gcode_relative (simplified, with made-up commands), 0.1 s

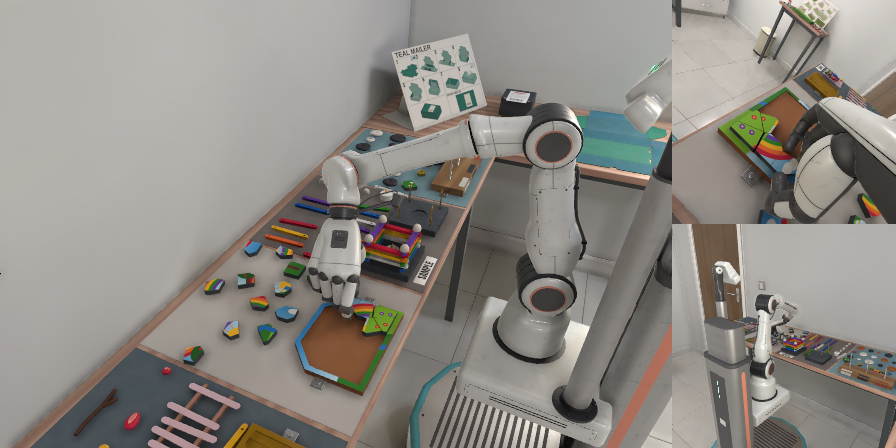R 428 242 15, -8 3 -100, -28 96 5, 23, tips 24 36 155, 24 97 157, 9 63 99, -14 57 87, -31 56 80. Camera 87 960 787, 38 -73 -57, -89 -46 -1

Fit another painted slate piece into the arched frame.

G91 G1 X-0.5 Y-0.1 Z4.2 A0.0 B0.0 C0.0 S22.0
M100 (middle) 0.0 0.1 1.2
M100 (ring) 0.3 -0.3 1.7
M100 (little) 0.5 -1.0 0.8
